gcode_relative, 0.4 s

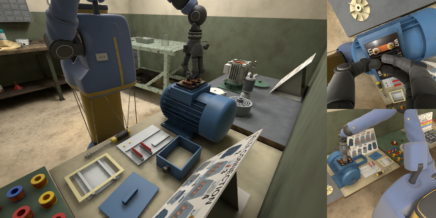R 658 183 266, -1 0 -100, 96 -29 -1, 1, tips 0 -13 159, 15 9 160, -15 12 161. Camera 1155 -418 534, -65 57 -51, 65 76 2

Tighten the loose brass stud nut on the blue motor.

G91 G1 X0.0 Y0.1 Z-0.7 A-0.1 B-0.3 C-6.8 S0.0
M100 (thumb) 0.0 13.2 -9.0
M100 (index) 0.0 -11.8 -5.0
M100 (middle) 0.0 -11.6 -6.6
